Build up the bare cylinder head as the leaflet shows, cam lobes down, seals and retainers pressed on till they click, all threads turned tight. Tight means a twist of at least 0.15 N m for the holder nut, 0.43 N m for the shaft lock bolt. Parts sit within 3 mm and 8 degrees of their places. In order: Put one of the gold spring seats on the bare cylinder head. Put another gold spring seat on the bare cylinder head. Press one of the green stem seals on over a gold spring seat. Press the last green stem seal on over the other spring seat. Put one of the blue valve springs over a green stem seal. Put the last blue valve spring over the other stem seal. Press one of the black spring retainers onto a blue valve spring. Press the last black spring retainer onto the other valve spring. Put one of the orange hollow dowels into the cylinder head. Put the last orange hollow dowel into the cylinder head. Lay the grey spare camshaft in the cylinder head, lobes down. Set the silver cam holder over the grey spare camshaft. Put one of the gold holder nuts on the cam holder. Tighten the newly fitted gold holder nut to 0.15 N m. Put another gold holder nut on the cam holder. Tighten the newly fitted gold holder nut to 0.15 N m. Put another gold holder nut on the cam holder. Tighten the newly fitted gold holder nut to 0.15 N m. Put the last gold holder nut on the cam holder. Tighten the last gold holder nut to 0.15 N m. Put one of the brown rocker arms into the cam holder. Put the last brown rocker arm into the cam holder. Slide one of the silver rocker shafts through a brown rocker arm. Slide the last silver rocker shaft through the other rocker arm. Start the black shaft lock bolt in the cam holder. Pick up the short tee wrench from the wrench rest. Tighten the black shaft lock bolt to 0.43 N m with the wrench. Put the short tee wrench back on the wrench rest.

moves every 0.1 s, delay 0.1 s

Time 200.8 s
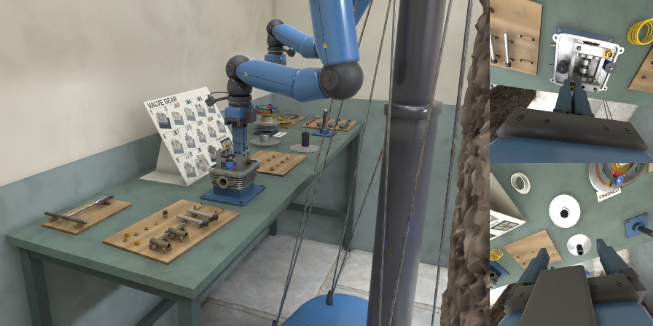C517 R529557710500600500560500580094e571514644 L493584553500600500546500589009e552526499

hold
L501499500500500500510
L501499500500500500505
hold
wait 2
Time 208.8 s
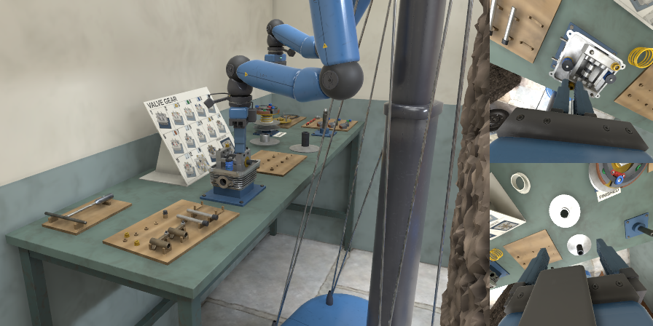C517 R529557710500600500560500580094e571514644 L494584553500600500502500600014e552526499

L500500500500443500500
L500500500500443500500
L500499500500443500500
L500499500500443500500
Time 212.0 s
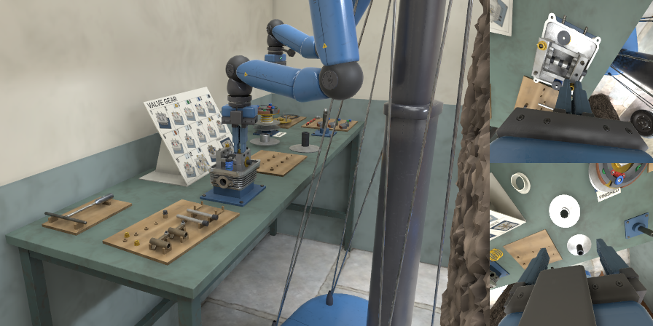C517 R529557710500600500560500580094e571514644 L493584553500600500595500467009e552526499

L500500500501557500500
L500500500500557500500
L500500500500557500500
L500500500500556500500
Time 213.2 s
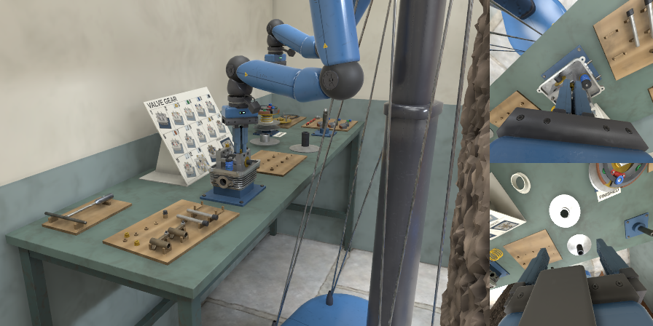C517 R529557709500600500560500580094e571514644 L493584553500600500402500481009e552526499

L501500501500556500500
L501500501500557500500
L501500501500557500500
L501500501500557500500
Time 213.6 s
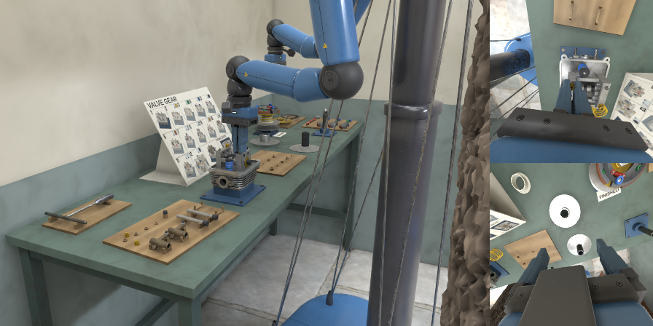C517 R529557710500600500560500580094e571514644 L493584553500600500422500563009e552526499

L501500501500557500500
L501500500500557500500
L501500500500557499500
L501500500500553499500
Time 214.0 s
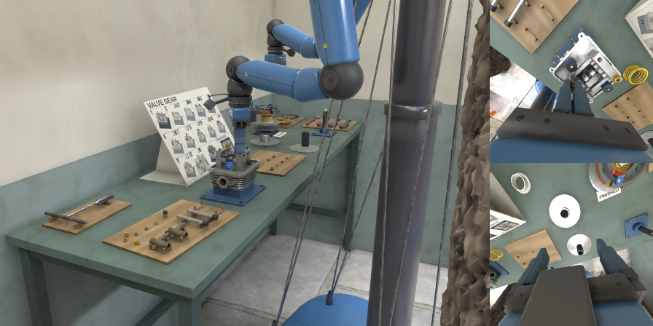C517 R529557710500600500560500580094e571514644 L493584553499600500499500600009e552526499

L501500500500532500500
L501500500500511500500
hold
hold
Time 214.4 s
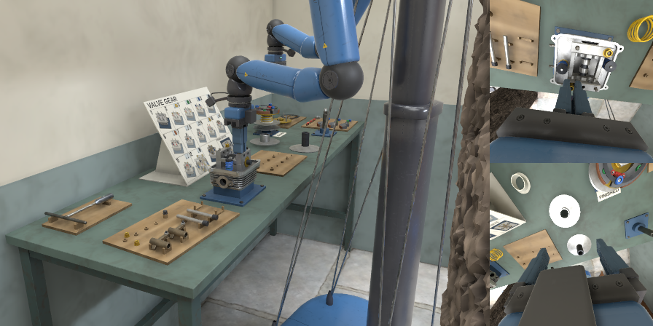C517 R529557710500600500560500580094e571514644 L493584553500600500548500588009e552526499

L501500500500500500510
L501500500500500500505
hold
hold
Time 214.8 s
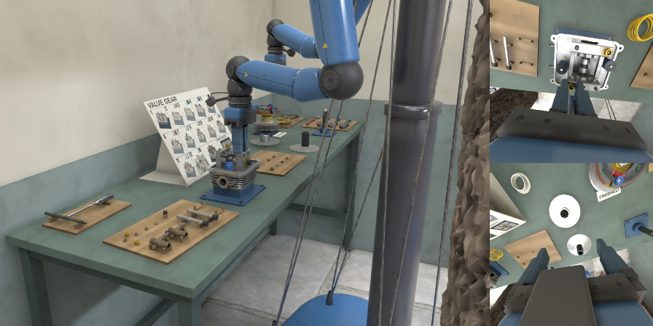C517 R529557710500600500560500580094e571514644 L493585553500600500548500588019e552526499

hold
hold
L500500500500495500500
L500500500500475500500
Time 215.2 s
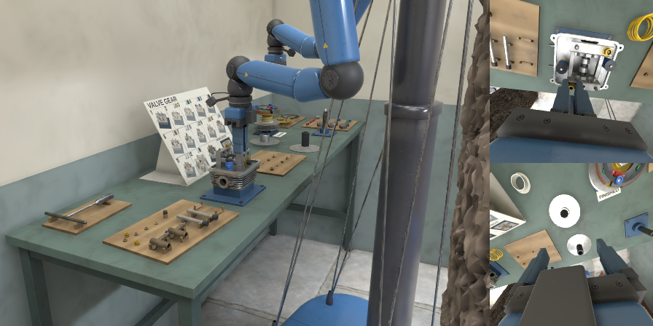C517 R529557710500600500560500580094e571514644 L494585553500600500547500588014e552526498

L500499500500455500500
L500499500500446500500
L500500500500443500500
L500500500500443500500
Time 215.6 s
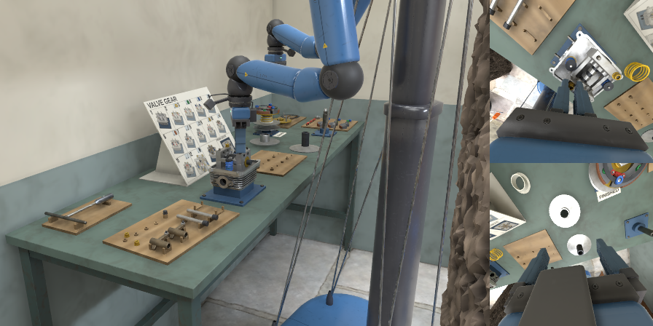C517 R529557710500600500560500580094e571514644 L493584553500600500481500598014e552526499

L500500500500443500500
L500500500500443500500
L500500500500443500500
L500499500500443500500
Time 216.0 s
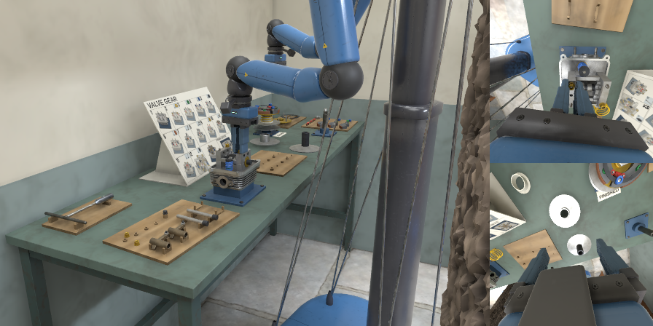C517 R529557710500600500560500580094e571514644 L493585553500600500412500548014e552526499

L500499499500443500500
L500500499500443500500
L501500500500443500500
L501500500500443500500
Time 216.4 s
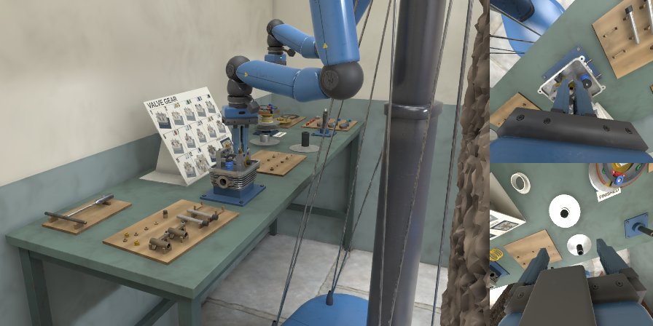C517 R529557710500600500560500580094e571514644 L493584553500600500407500464014e552526499

L500500500500443500500
L500500500500444500500
L500500500500444500500
L500500500500443500500
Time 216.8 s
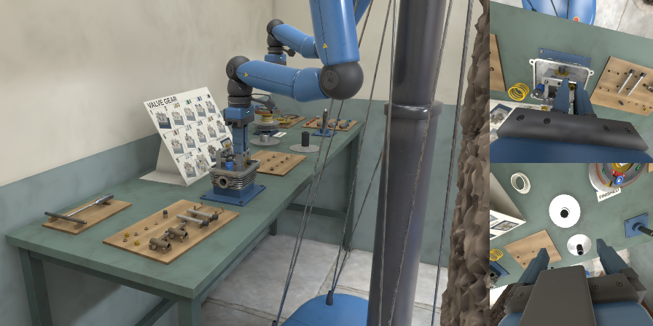C517 R529557710500600500560500580094e571514644 L494585553500600500468500405014e552526499

L500499500500443500500
L500499500500443500500
L500500500500443500500
L500500500500443500500
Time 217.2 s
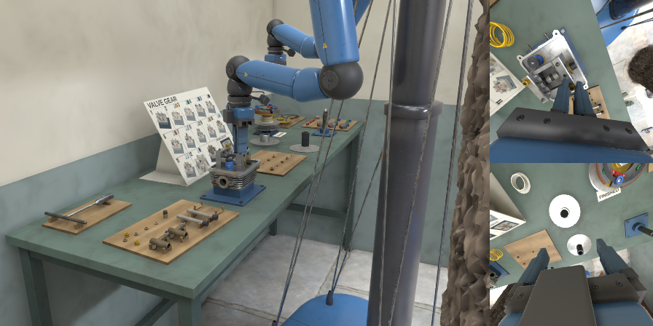C517 R529557710500600500560500580094e571514644 L493584553500600500552500414014e552526499

L500500500500443500500
L500500500500443501500
L500500500500447501500
L500499500500468500500
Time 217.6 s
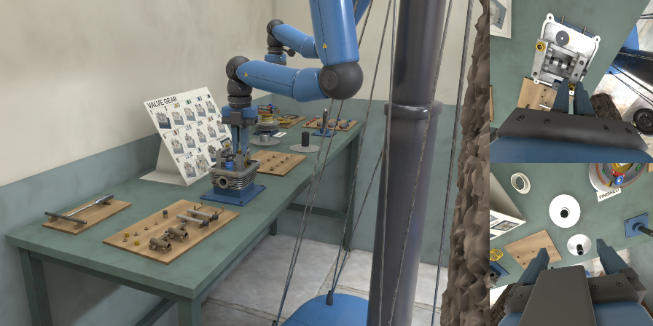C517 R529557710500600500560500580094e571514644 L493585553500600500599500484014e552526499

L500499499500489500500
L500500500
hold
L500500500500501500486
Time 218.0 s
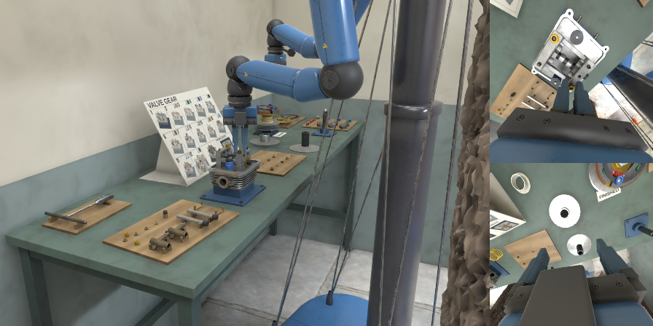C517 R529557710500600500560500580094e571514644 L493584553500600500600500503014e552526499

hold
hold
hold
L501500500500504500500
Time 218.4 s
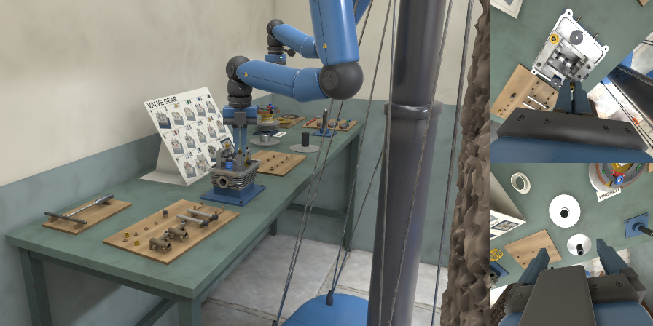C517 R529557710500600500560500580094e571514644 L493585553500600500600500503009e552526499

L501500500500524500500
L501500500500545500500
L500500500500555500500
L500500500500557500500
